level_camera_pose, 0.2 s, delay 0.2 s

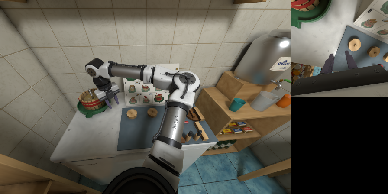R -184 400 397, 11 99 2, 77 -10 63, 36. Base. Head -8 41. Camera 548, 0 65 76, 100 0 0
R454600349511599502577490563036 B500500500 E500500

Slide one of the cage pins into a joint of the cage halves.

R482602340518598501598482509036
